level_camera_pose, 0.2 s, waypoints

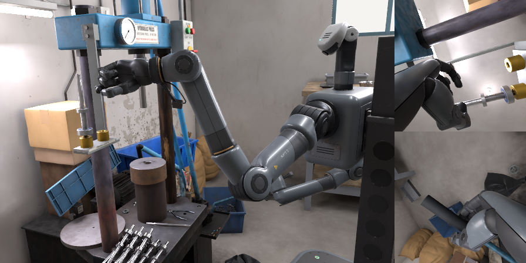R 323 655 1468, -18 0 98, 20 98 4, 17, tips 17 30 124, 25 63 125, 6 64 125, -14 64 121. L -242 80 760, -81 30 -51, 58 21 -79, 17, tips 17 -23 108, 26 -70 109, 6 -44 75, -13 -40 66. Base. Camera 1168, -1 24 97, 100 4 0
R581664617482500598520598504017t500500500i500500500m500500500r500500500 L439520440419530449558521421017t500500500i500500500m500500500r500500500 B500500500

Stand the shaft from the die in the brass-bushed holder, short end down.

L443519438419530449558521421017m500500499
